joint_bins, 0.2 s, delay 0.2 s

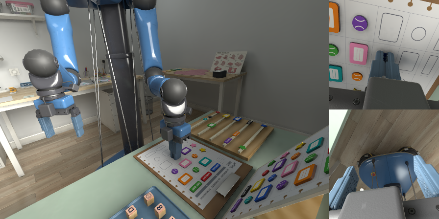R joints -24 19 94 0 -114 24, 500 -27 117, 0 0 -100, 0 -100 0, 94. L joints 16 13 86 0 -98 -61, 498 339 20, 1 0 -100, -71 -71 -1, 5. Torso joints 653. Base. Camera 936 339 362, -93 -6 -37, -5 100 -5

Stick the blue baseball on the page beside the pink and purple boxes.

128 128 128 128 128 128 255 137 125 140 128 118 119 103 128 128 128 128
